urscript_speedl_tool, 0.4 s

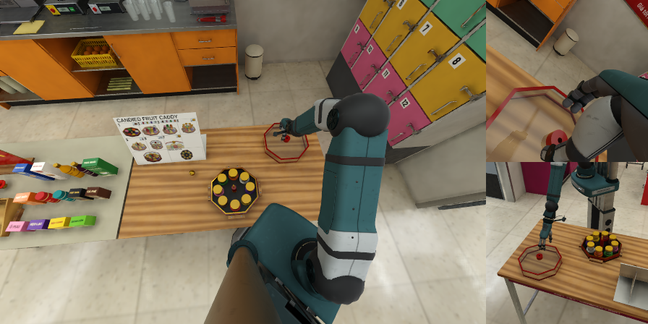R 218 759 514, 0 100 0, 5 0 100, 62, tips 15 10 124, 21 86 125, 4 88 125. Base. Head 40 66. Camera 927, 0 91 41, 100 0 0

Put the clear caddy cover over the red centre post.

speedl(in_tool([-0.098, 0.060, 0.119, -0.01, -0.02, 0.15]), a=5)
rq_move(92)
set_thumb([0.000, -0.008, 0.000])
set_index([0.000, 0.003, 0.000])
set_middle([0.000, -0.004, 0.000])
set_base([0.000, 0.000, 0.000])
set_head([0.00, 0.00])
